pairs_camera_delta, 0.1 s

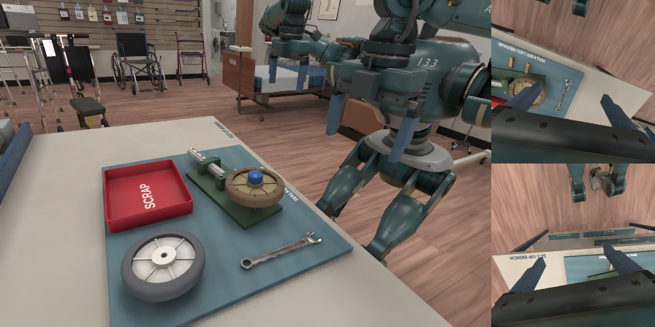R 120 -244 786, -5 87 48, 58 42 -70, 110. L 195 -40 439, -5 87 48, 58 42 -70, 110. Base. Camera 382, 5 -87 -48

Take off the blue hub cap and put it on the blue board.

R: position x=+0 y=+0 z=+0 rotation rx=+0.0 ry=+0.1 rz=+0.0 | L: position x=+0 y=+0 z=+0 | base forward=+57 left=-17 turn_left=-2.1
